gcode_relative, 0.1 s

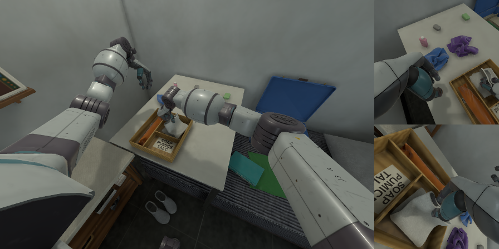R 664 342 80, 30 -24 -92, 2 97 -25, 0, tips 22 45 154, 29 66 155, 5 62 154. L 773 576 219, -45 -26 -85, -89 17 42, 22, tips 21 -37 153, 30 -79 155, 6 -80 154. Base. Head 22 49. Camera 173 29 689, 61 25 -75, 37 -93 0

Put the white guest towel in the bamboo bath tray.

T1 G91 G1 X0.7 Y1.8 Z-4.5 A-0.6 B-0.2 C0.0 S0.0
T2 G91 G1 X0.0 Y0.0 Z0.0 A0.0 B0.0 C0.0 S22.2
